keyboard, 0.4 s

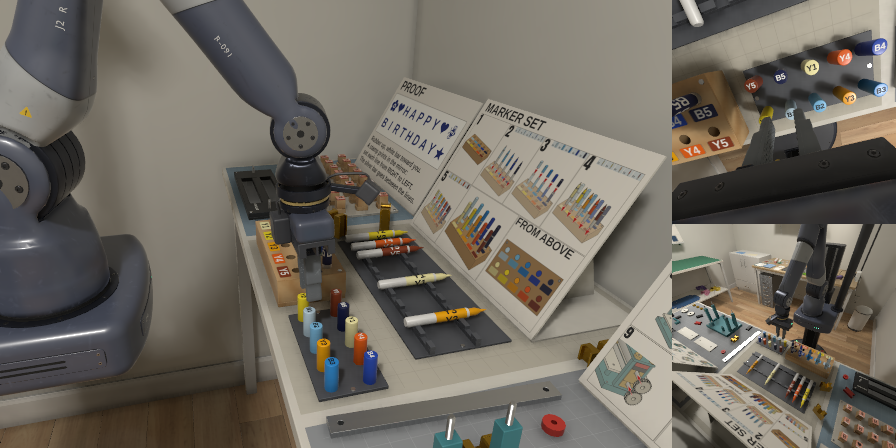R -29 362 605, 6 100 1, 29 -1 -96, 26. Base. Camera 441, 1 41 91, 100 -2 0

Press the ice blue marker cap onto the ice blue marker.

> f4 s7 j3
